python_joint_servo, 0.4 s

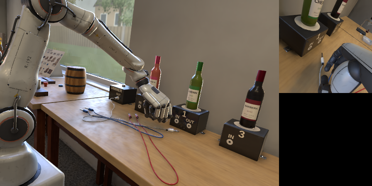R joints 9 9 110 -59 59 85, 605 -195 38, 15 3 -99, 14 -99 -1, 4, tips 25 48 155, 25 85 157, 9 62 103, -14 58 93, -30 56 83. Torso joints 339. Base. Camera -134 -574 348, 81 55 -21, 58 -80 13
arm.servo_j([0.157, 0.149, 1.914, -1.034, 1.035, 1.487])
arm.gripper.move(0.004)
arm.move_thumb(0.025, 0.048, 0.155)
arm.move_index(0.025, 0.085, 0.157)
arm.move_middle(0.009, 0.062, 0.103)
arm.move_ring(-0.014, 0.058, 0.093)
arm.move_little(-0.030, 0.056, 0.083)
torso.move(0.339)
base.move(0.000, 0.000, 0.000)

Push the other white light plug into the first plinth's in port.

arm.servo_j([0.142, 0.255, 1.761, -1.092, 1.294, 1.618])
arm.move_middle(0.009, 0.062, 0.106)
arm.move_ring(-0.014, 0.057, 0.094)
arm.move_little(-0.030, 0.056, 0.085)
